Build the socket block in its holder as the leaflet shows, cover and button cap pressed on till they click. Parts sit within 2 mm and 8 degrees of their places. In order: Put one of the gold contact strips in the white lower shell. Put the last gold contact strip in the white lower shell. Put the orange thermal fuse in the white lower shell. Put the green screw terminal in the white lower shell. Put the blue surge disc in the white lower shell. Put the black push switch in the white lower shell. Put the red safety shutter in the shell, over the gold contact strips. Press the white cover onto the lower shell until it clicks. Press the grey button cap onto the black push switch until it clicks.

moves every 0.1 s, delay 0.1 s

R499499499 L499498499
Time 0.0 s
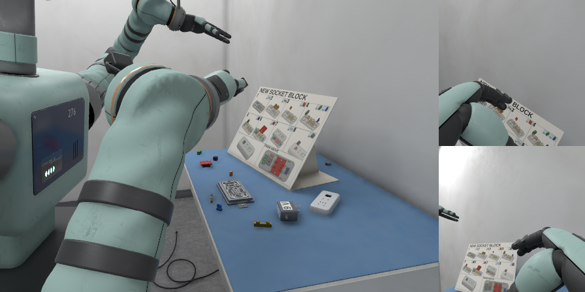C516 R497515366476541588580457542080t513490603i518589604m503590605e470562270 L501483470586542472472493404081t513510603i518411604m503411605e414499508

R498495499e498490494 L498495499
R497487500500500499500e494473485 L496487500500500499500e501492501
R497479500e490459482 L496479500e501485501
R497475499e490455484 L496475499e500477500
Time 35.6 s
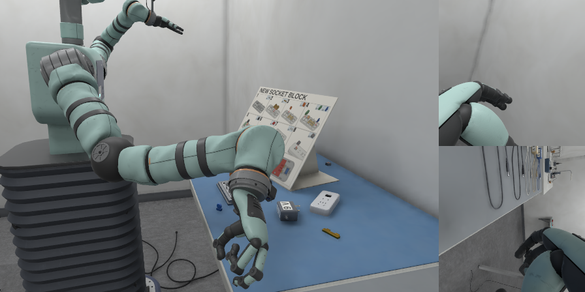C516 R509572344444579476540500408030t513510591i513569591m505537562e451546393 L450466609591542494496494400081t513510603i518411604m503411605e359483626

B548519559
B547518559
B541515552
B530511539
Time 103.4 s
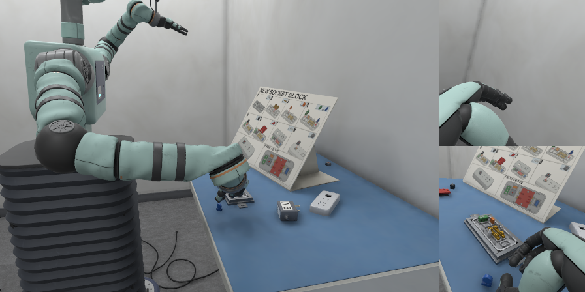C516 R504582421463584539573500568005t514526591i515552591m506537562e434535375 L456468604590542489491493401081t513510603i518411604m503411605e362483625

R488510512499496499500
R490513511499495500500
R494513507
R497511502
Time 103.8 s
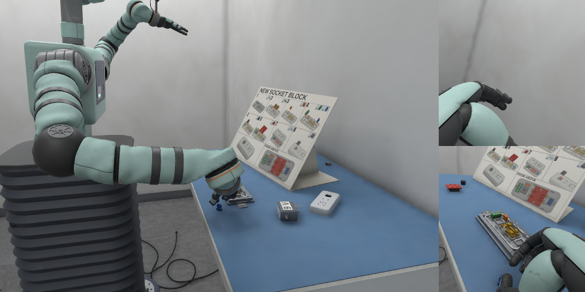C516 R500587425461585536568501573005t514526591i515552591m506537562e433538375 L456468604590542489491493401081t513510603i518411604m503411605e362483625

R499506500
R499501500
hold
Rt500502500i500498500
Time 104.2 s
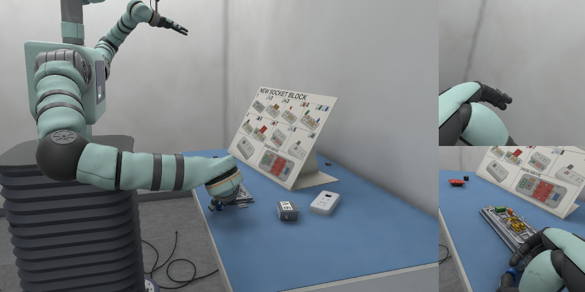C516 R499591426461585535568501573005t514526591i515552591m506537562e433540376 L456468604590542489491493401081t513510603i518411604m503411605e362483625

Rt500504500i500495500
hold
Rt500503500i500495500
Rt500503500i500495500
Rt500503500i501495500
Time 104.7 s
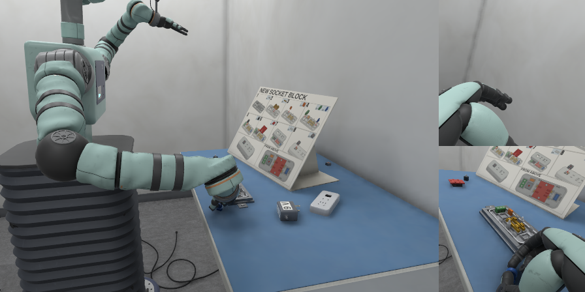C516 R499591426461585535568501573000t515530591i515548592m506537562e433540376 L456468604590542489491493401081t513510603i518411604m503411605e362483625

Rt500499500i500499500
Rt500501498i500498498
Rt501504497i501496497m500500497
Rt501506496i501495496
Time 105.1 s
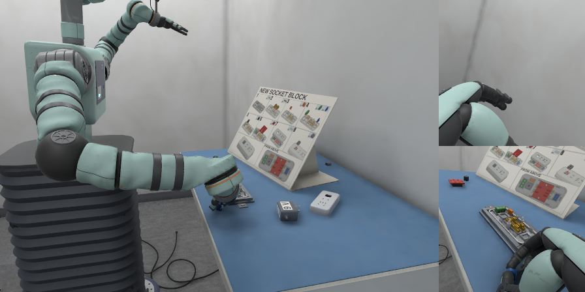C516 R499591426461585535568501573000t514530591i516546592m506537562e433540376 L456468604590542489491493401081t513510603i518411604m503411605e362483625

R499498500t501505497i501496497
R499496500t501506498i501495498m500500497
R499493500
R499490500m500500497
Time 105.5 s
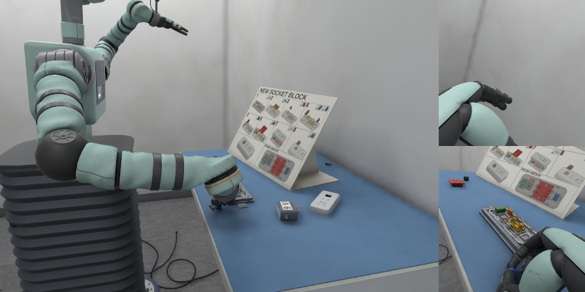C516 R499590426461585535568501573000t515531590i516545591m506537559e433539376 L456468604590542489491493401081t513510603i518411604m503411605e362483625

R499487500i501494497m500500497
R499485500
R499485500
R499490500m500500498
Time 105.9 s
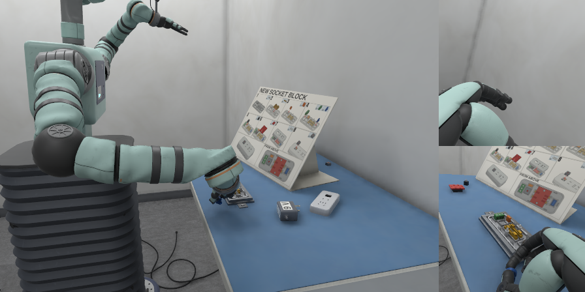C516 R499585426461585535568501573000t515531590i516545592m506537555e432537374 L456468604590542489491493401081t513510603i518411604m503411605e362483625

hold
hold
hold
R500498501500504500500
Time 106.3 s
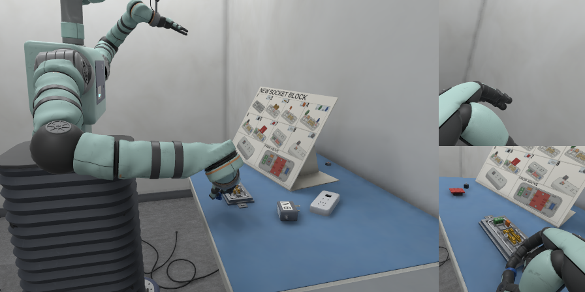C516 R499583426461585535568501573000t515531590i517545592m506537553e432535374 L456468604590542489491493401081t513510603i518411604m503411605e362483625

R501498502500508500500
R502498503501512499500
R502498503501516499500
R502498503500517500500
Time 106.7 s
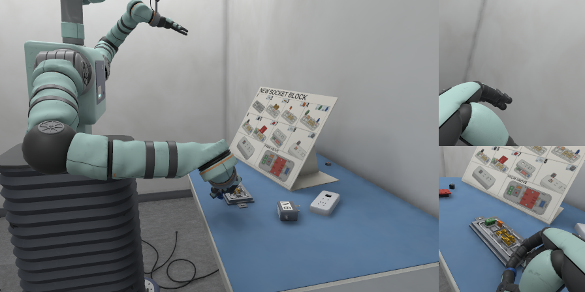C516 R500583427467585541578500562000t515531590i517545592m506537553e430535373 L456468604590542489491493401081t513510603i518411604m503411605e362483625

R502498503500517500500
R502498503500518500500
R502498503500518500500
R502498503500518499500
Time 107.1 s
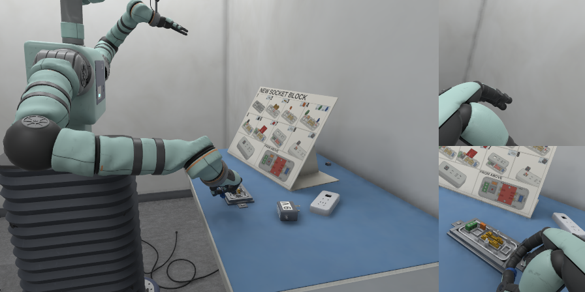C516 R502583429479585548592501539000t515531590i517545592m506537553e425533370 L456468604590542489491493401081t513510603i518411604m503411605e362483625

R502498503500518499500
R501498503500517500500
R501498503500517500500
R501499503500517500500
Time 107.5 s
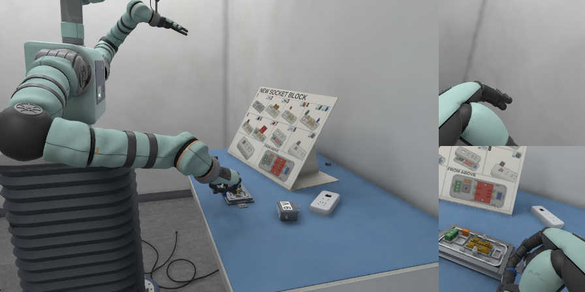C516 R504583430493585552599501513000t515531590i517545592m506537553e423527367 L456468604590542489491493401081t513510603i518411604m503411605e362483625

R501498503500517499500
R501498503500518499500
R502498503500518500500
R502498503500518500500
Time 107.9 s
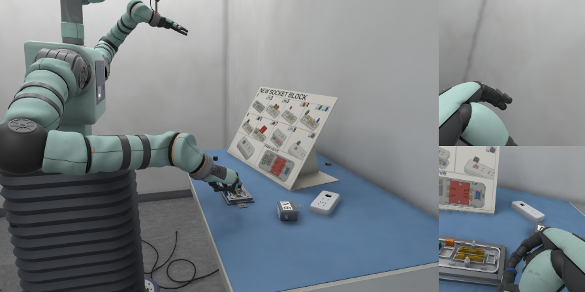C516 R505582432507585552599500486000t515531590i517545592m506537553e419534369 L456468604590542489491493401081t513510603i518411604m503411605e362483625

R502498503500518499500
R502499503500518499500
R502499503500518500500
R501498504500518500500
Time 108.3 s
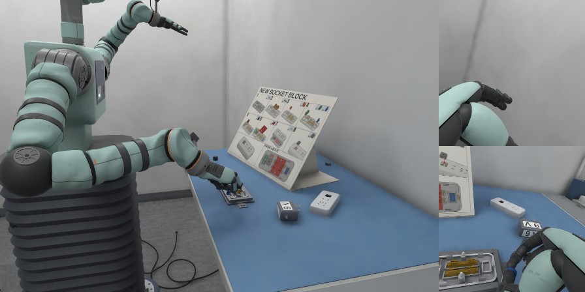C516 R507582433522585548592500460000t515531590i517545592m506537553e416547375 L456468604590542489491493401081t513510603i518411604m503411605e362483625

R501499504500518500500
R502499504500518500500
R502499504499518500500
R502499504499518500500
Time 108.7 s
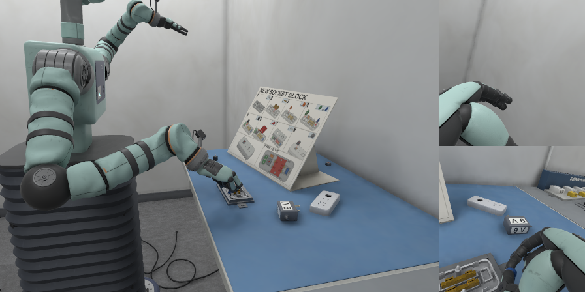C516 R508582434534585541577500436000t515531590i517545592m506537553e417559384 L456468604590542489491493401081t513510603i518411604m503411605e362483625

R502499504500517500500e509521527
R502499504500517500500e509519529
R502499504500518500500e509519533
R502499504500518499500
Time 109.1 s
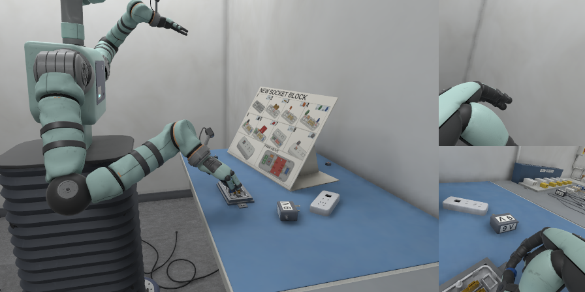C516 R510582436544585530557500418000t515531590i517545592m506537553e420568397 L456468604590542489491493401081t513510603i518411604m503411605e362483625

R503500504499517500500
R503500505499517500500
R503500505500518500500
R503500504500517500500
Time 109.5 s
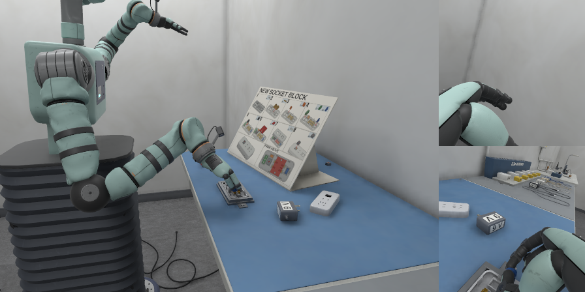C516 R512583438550585517533499406000t515531590i517545592m506537553e424575413 L456468604590542489491493401081t513510603i518411604m503411605e362483625

R503501504500515500500
R503505503500510499500
R502509502499505499500e500502513
R501506501500502500500
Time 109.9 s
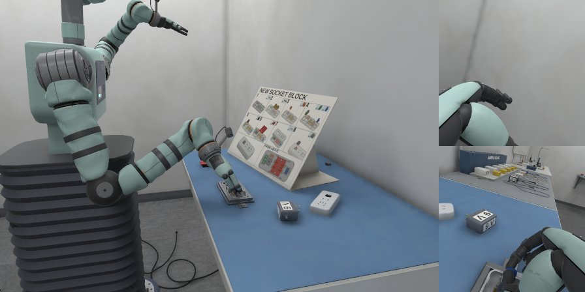C516 R513585439553585507514499401000t515531590i517545592m506537553e426578427 L456468605590542489491493401081t513510603i518411604m503411605e362483625

hold
hold
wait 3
R500499498
hold
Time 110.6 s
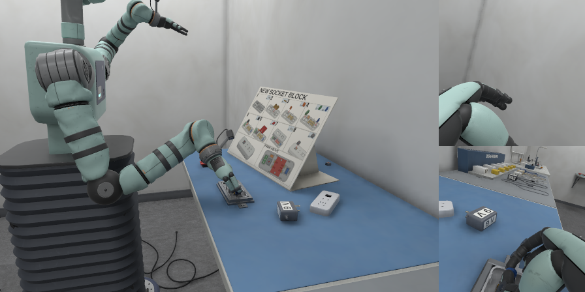C516 R513586440553585507513499401000t515531590i517545592m506537553e426578429 L456468605590542489491493401081t513510603i518411604m503411605e362483625

R499499499
hold
hold
R500499499500504500500
R500499499500507500500t502506497m500501499
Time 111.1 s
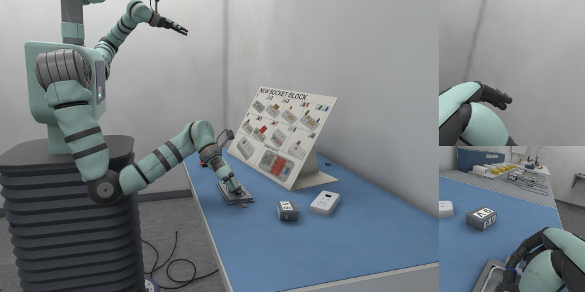C516 R513586439553585506512499401000t515531590i517545592m506537553e426578429 L456468604590542489491493401081t513510603i518411604m503411605e362483625

R500499500500505500500
hold
hold
hold
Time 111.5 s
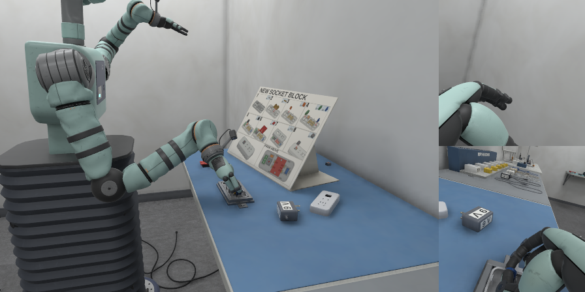C516 R514586440553585503506499400000t516531590i517545592m506538552e427578432 L456468605590542489491493401081t513510603i518411604m503411605e362483625

R499499498501500500500
R499499497
R499500498
R499501499
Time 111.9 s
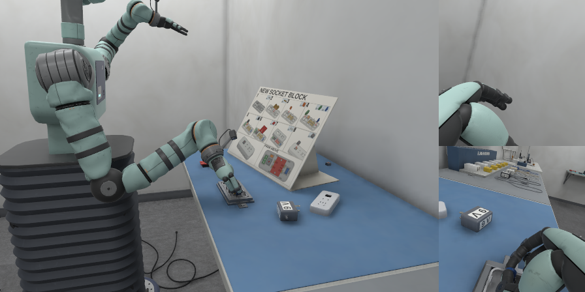C516 R514586439553585504506500400000t516531590i517545592m506538552e427579432 L456468605590542489491493401081t513510603i518411604m503411605e362483625

R499502499
hold
R499500499
hold
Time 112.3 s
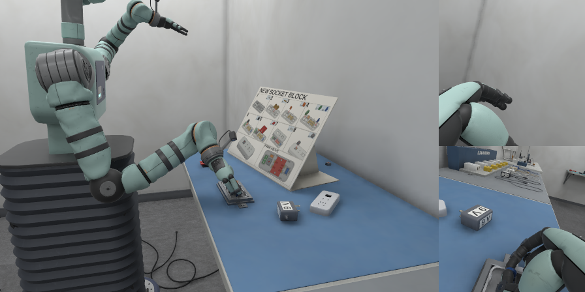C516 R514587439553585504506500400000t516531590i517545592m506538552e426579432 L456468605590542489491493401081t513510603i518411604m503411605e362483625

hold
Rt501504498i500496497
Rt500502499i500498499
Rt500499500i500501500
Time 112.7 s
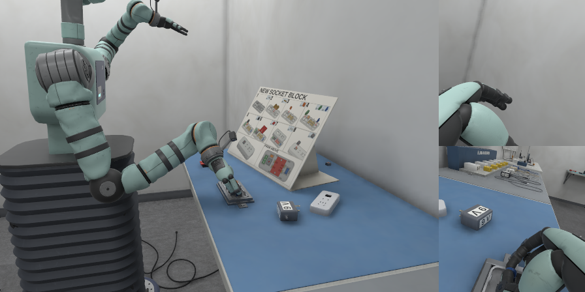C516 R514588439553585504506500400000t516531590i516545592m506538552e426579432 L456468605590542489491493401081t513510603i518411604m503411605e362483625

Rt500498500i500501500
Rt500498500i500502500
Rt500497500i500503500
Rt500496500i500506500m500500502
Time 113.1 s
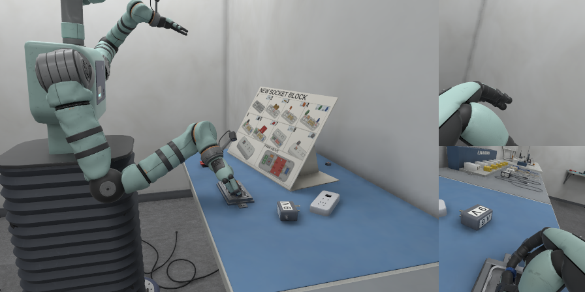C516 R514588439553585504506500400001t516529591i516547592m506538552e426579432 L456468605590542489491493401081t513510603i518411604m503411605e362483625

Ri499505500m500499505
Rt499499500
Rm500500505
Rm500500505
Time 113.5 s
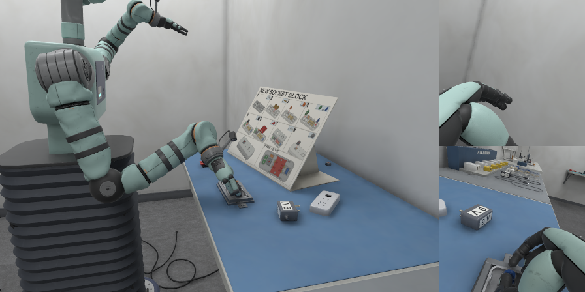C516 R514588439553585504506500400006t515526590i515552592m506537557e426579432 L456468605590542489491493401081t513510603i518411604m503411605e362483625

R500497499
R500494499m500499503
R499491499
R499487499
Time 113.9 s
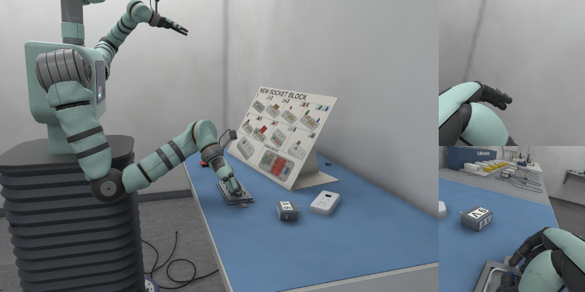C516 R514586439553585503506500400005t515526590i515552592m506537562e426579432 L456468605590542489491493401081t513510603i518411604m503411605e362483625

R499480500500498500500e506498503
R498474503500496500500t500497500i500503500e507498503
R495471514500491500500i499504500e506498508
R493471527500486500500e504499512
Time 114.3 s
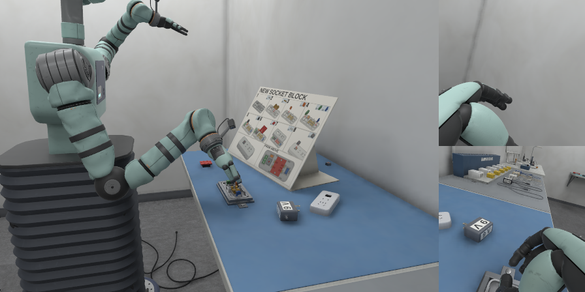C516 R513577441552585506511500401007t515525590i515553592m506536562e429578434 L456468604590542489491493401081t513510603i518411604m503411605e362483625

R490479537500484499500e501500511
R488490543500483499500e497501508
R489496544500482500500e497501504
R489498543501482500500e498500502
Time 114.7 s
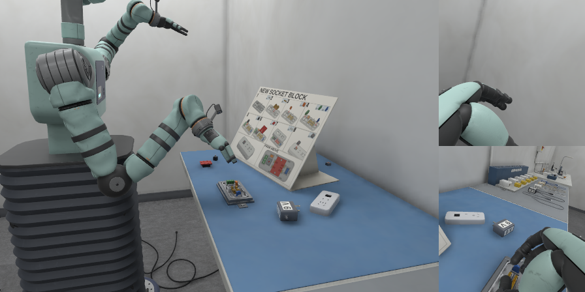C516 R508570458550585519536500407010t515524590i514556592m506536562e429578439 L456468605590542489491493401081t513510603i518411604m503411605e362483625

R489499542501482500500e499500501
R490500540501482500500e501500501
R490500540501482500500e503500501
R489500541501482500500e505499501
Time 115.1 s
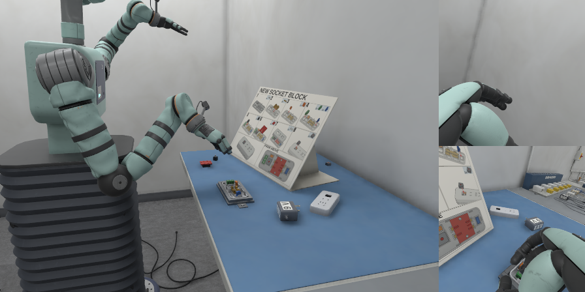C516 R503570478543584532560500420010t515524590i514556592m506536562e428578440 L456468605590542489491493401081t513510603i518411604m503411605e362483625

R490500542501482500500e507497500
R490501542501481500500e509496500
R489505542501481500500e510496499
R489510543501482500500e518494494
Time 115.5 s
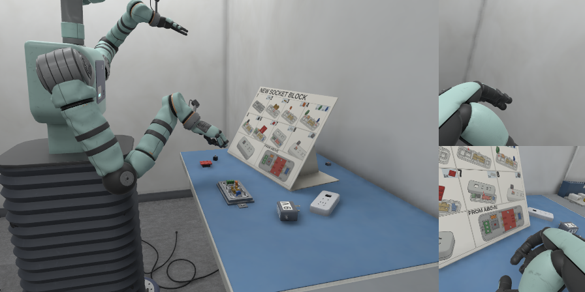C516 R498570497533584543579500439010t515524590i514556592m506536562e431577441 L456468605590542489491493401081t513510603i518411604m503411605e362483625

R490515542501483500500e523490490
R491519538501484500500e520490493
R493518530501487500500e514493496
R495515520501491500500e509496498
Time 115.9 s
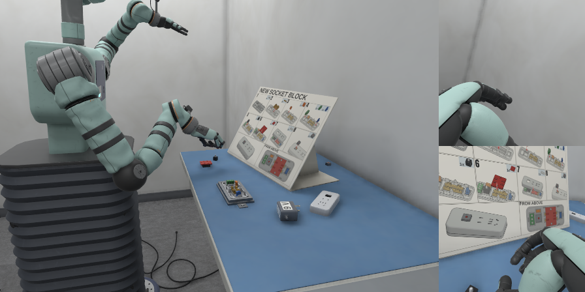C516 R493578515522584549592499461010t515524590i514556592m506536562e439574439 L456468605590542489491493401081t513510603i518411604m503411605e362483625

R497508510e505497499
hold
hold
hold
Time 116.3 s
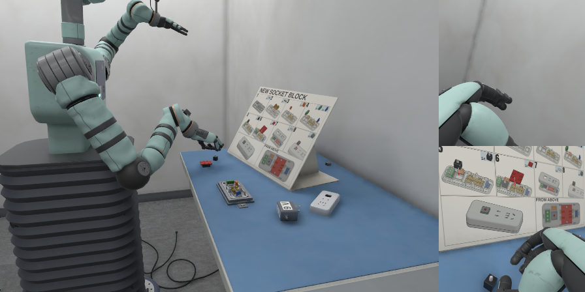C516 R492581520519584551594499466010t515524590i514556592m506536562e442572438 L456468605590542489491493401081t513510603i518411604m503411605e362483625

R502503505500502501500
R505507511500504501500
R505512512501506500500
R504515510501506500500
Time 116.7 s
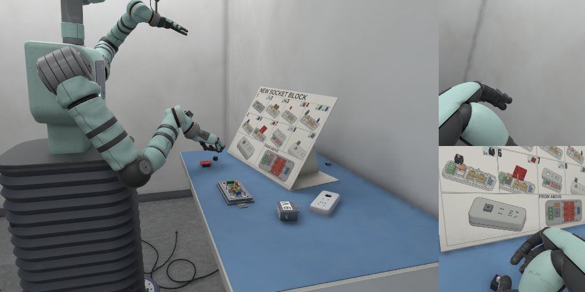C516 R493584523520584550592501462010t515524590i514556592m506536562e442572442 L456468605590542489491493401081t513510603i518411604m503411605e362483625

R502514505500504500500
R500510501
R500505498
hold
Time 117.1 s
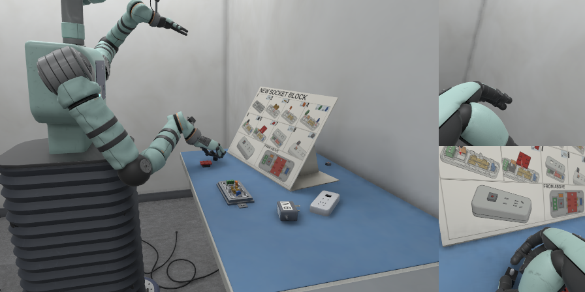C516 R494590525523584549590501457010t515524590i514556592m506536562e440573445 L456468605590542489491493401081t513510603i518411604m503411605e362483625

R499499499
Rt500503500i500497500
Rt500505500i501495500
Ri501495500
Ri501495500
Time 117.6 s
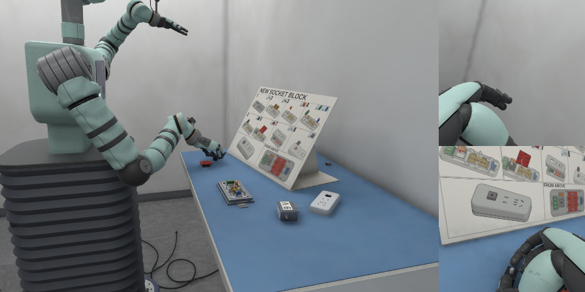C516 R494590525523584549590501457007t515526590i515554592m506536562e440573445 L456468605590542489491493401081t513510603i518411604m503411605e362483625

Ri500495500
Rt500498499i500499499
Rt500499499i500498498m500500498
R499497499m500500497
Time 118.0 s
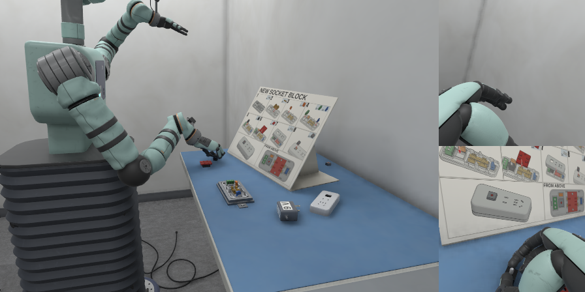C516 R494590525523584549590501457003t515527591i515550592m506536562e440573445 L456468605590542489491493401081t513510603i518411604m503411605e362483625

R499493499t500503499i500497499
R500490499i500497499m500500497e503498502
R500487499t500502500i500498500e504498502
R500485499e502499504
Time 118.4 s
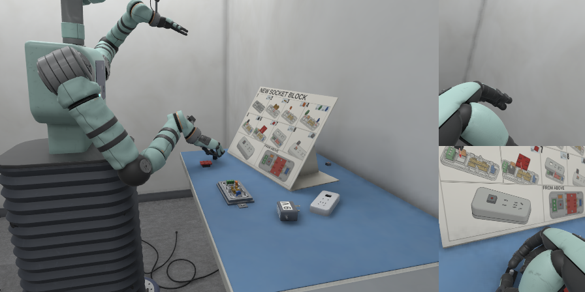C516 R494588525523584549590501457004t515526590i515549591m506536559e441572445 L456468605590542489491493401081t513510603i518411604m503411605e362483625

R499485499t500502499e500499505
R499490499t500503499i500497499
hold
R499498499
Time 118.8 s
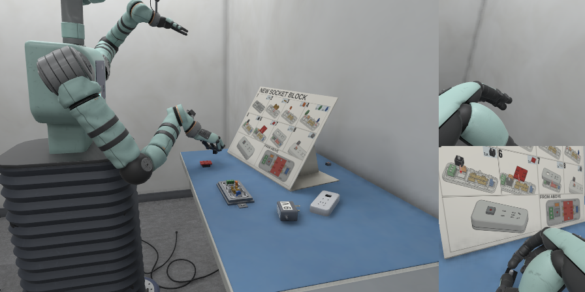C516 R494583525523584549590501457003t514526590i515549592m506536558e441572447 L456468605590542489491493401081t513510603i518411604m503411605e362483625

hold
R500497498500501500500
R500488497500503500500
R500478494500506500500
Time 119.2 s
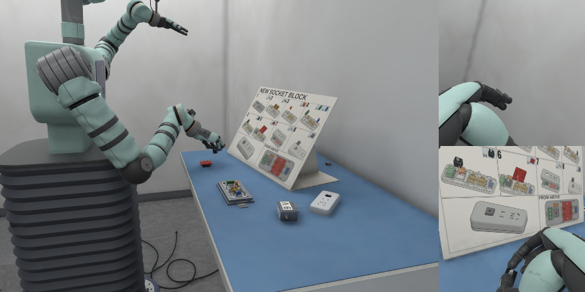C516 R494582525523584549590501456003t514526591i515549592m506536558e441572447 L456468605590542489491493401081t513510603i518411604m503411605e362483625

R502475481500509500500
R505477467500512500500e491505501
R507485457500515499500e491506494
R508494452500516499500e488507490
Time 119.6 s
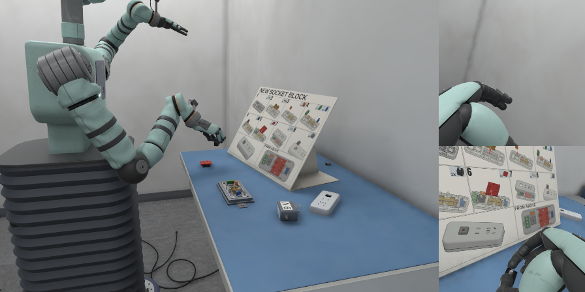C516 R497572515530584545582501443003t514526591i515549592m506536558e437573450 L456468605590542488491493401081t513510603i518411604m503411605e362483625

R508497450500517500500t501504498i501496498m500501499e488507490
R508499450499517500500e489506491
R508500451499517500500t501505498i501495498m500501498e490505492
R508499451499518500500m500500498e492503493
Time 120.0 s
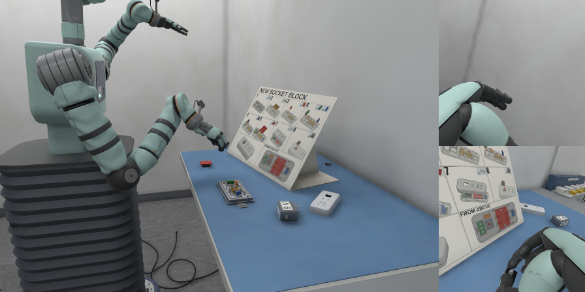C516 R501572493540584537566501425004t515526591i515549592m506537557e432576446 L456468604590542489491493401081t513510603i518411604m503411605e362483625

R509499451499518499500e494502492
R509500451499517499500e496502491
R508503451500517500500e497502490
R508508453500516500500e497501487
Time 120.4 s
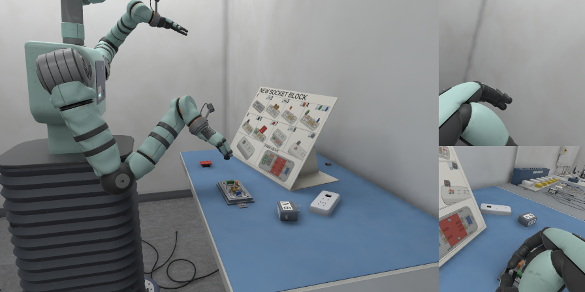C516 R506572472549584525544501410004t515526591i515549592m506537555e429578442 L456468605590542488491493401081t513510603i518411604m503411605e362483625

R507518461499514500500
R505526471499512500500t500504499
R502526485500508500500i500496498
R500521495i500497498
